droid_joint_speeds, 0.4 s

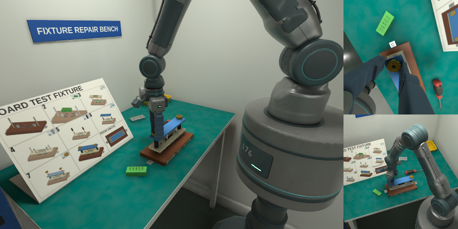R joints 28 37 119 1 24 151, 444 -216 109, 0 1 -100, 1 -100 -1, 39. Torso joints 258. Base. Camera 589 408 483, -29 -85 -43, -95 32 0

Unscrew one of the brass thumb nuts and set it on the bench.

[0.00, -0.01, 0.01, 0.03, -0.02, 0.15, 0.57, 0.000, 0.000, 0.000, 0.000]
